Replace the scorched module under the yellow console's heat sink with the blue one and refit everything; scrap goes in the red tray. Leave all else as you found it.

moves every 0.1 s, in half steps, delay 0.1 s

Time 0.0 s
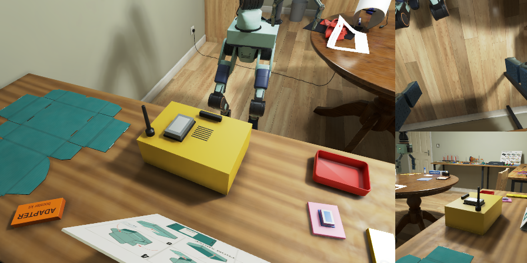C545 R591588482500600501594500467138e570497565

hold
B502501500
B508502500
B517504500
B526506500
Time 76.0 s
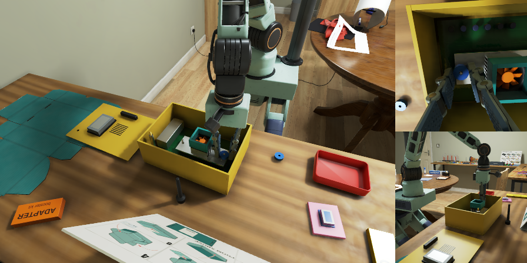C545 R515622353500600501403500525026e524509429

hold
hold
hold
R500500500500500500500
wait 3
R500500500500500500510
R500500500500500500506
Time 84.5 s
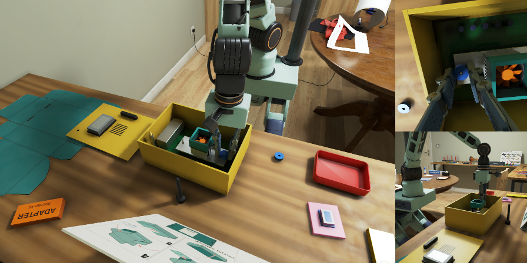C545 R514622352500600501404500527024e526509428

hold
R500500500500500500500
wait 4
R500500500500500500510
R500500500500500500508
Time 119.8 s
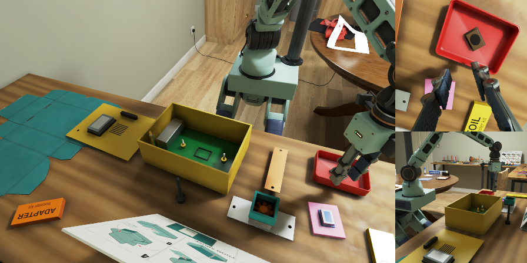C545 R584619325500600501599500516038e561515406

R446520414498550501500
R462524441498534501500
R478520466498520501500
R492510486
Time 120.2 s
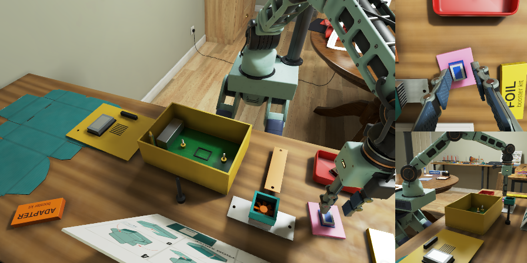C545 R574623309500600501599500484038e560528393

hold
hold
hold
R496510500
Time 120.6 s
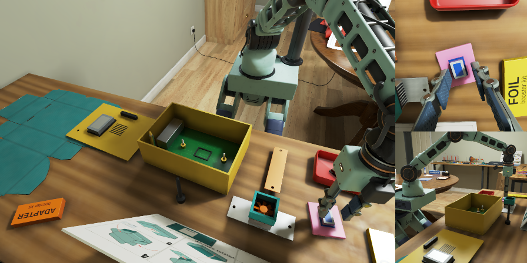C545 R573624308500600500598500482038e560529392

R491520501
R491524501
R497520502
R500512500
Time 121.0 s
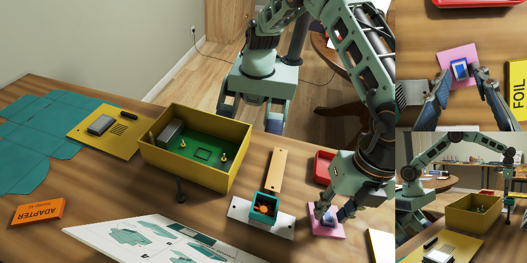C545 R572628309500600500598500482038e559530391

hold
hold
hold
R500500500499500498481
hold
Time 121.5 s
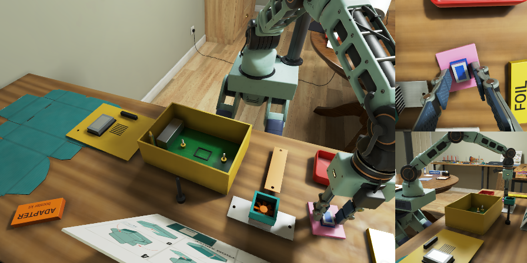C545 R572629308500600500598500482038e559530391

hold
hold
hold
hold
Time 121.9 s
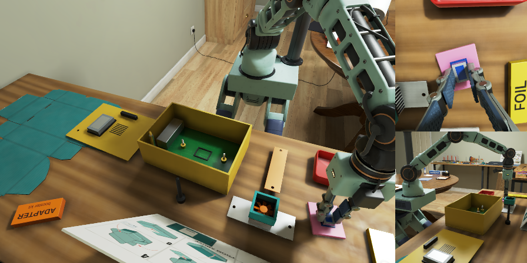C545 R572629309500600500598500482023e559530391

R498488501500496500500
R498466501501492502500
R482444513501478502500
R456430532500458500500
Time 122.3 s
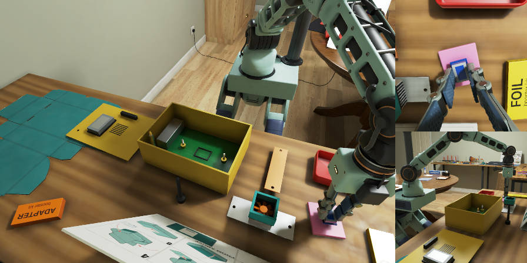C545 R572625309500600500599500485023e559529392

R428428551500450500500
R411436563500454500500
R405450568503458501500
R400458571503460501500
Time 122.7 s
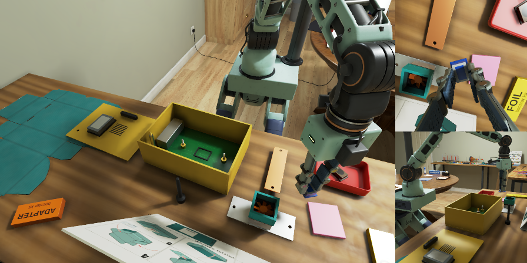C545 R555610320500600499598500521023e551518404

R399464572503464501500
R399468572501466502500
R399474572501464502500
R399478572503464501500
